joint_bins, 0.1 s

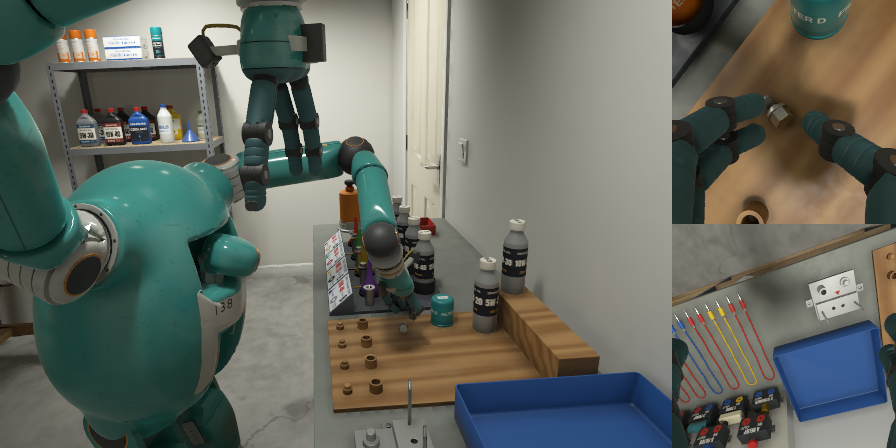R joints -14 147 44 71 -40 109 110, 388 -327 493, 0 0 -100, 0 100 0, 126, tips 0 -75 146, 12 74 147, -12 74 147. L joints 100 47 -99 104 -103 89 40, 467 201 77, 17 46 -87, 78 -60 -16, 24, tips 0 21 146, 12 -20 147, -12 -20 147. Torso joints 478. Base. Camera 534 -736 572, -22 93 -29, 98 22 -4

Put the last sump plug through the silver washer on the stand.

128 128 128 128 128 128 128 255 128 128 128 128 128 128 128 128 128 128 122 127 120 132 134 131 49 128 128 128 128 128 128 128 128 128 128 128 128 128
